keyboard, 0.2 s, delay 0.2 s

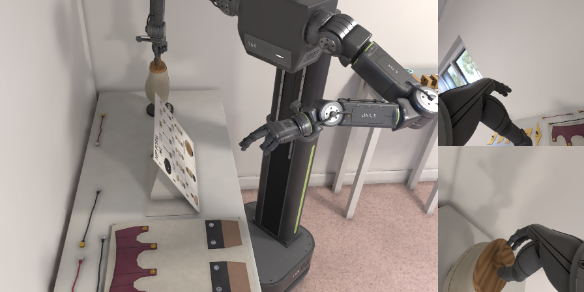R -244 850 1752, 1 100 0, -6 0 100, 41, tips 13 12 105, 20 66 105, 5 66 105, -8 33 55, -18 33 49. L 118 661 863, -60 79 -11, 67 57 47, 81, tips 13 10 103, 20 -89 104, 5 -89 105, -8 -33 56, -18 -33 50. Base. Camera 1124, 2 60 80, 100 -4 0

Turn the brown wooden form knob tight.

R> a1 q22 x1
